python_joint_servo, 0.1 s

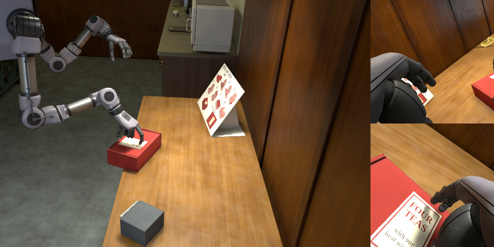R joints -12 11 113 -14 -77 50, 383 -384 896, -4 4 -100, 71 -70 -6, 96, tips 15 -12 123, 26 105 124, 5 103 126, -11 40 66, -27 38 59. L joints 24 0 112 59 -99 -25, 512 74 1118, -4 -48 -88, -48 78 -40, 78, tips 15 0 125, 25 -93 125, 5 -93 125, -15 -93 122, -38 -93 107. Torso joints 561. Base. Camera -122 -1708 1763, 45 75 -49, 87 -49 5
right.servo_j([-0.217, 0.198, 1.965, -0.248, -1.349, 0.872])
right.gripper.move(0.096)
right.move_thumb(0.015, -0.012, 0.123)
right.move_index(0.026, 0.105, 0.124)
right.move_middle(0.005, 0.103, 0.126)
right.move_ring(-0.011, 0.040, 0.066)
right.move_little(-0.027, 0.038, 0.059)
left.servo_j([0.417, -0.003, 1.955, 1.030, -1.725, -0.442])
left.gripper.move(0.078)
left.move_thumb(0.015, 0.000, 0.125)
left.move_index(0.025, -0.093, 0.125)
left.move_middle(0.005, -0.093, 0.125)
left.move_ring(-0.015, -0.093, 0.122)
left.move_little(-0.038, -0.093, 0.107)
torso.move(0.561)
base.move(0.000, 0.000, 0.000)

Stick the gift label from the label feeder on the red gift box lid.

right.servo_j([-0.308, 0.121, 1.979, -0.439, -1.162, 0.899])
right.move_thumb(0.015, -0.011, 0.123)
right.move_index(0.026, 0.106, 0.124)
right.move_middle(0.005, 0.105, 0.125)
right.move_little(-0.027, 0.038, 0.060)
left.gripper.move(0.077)
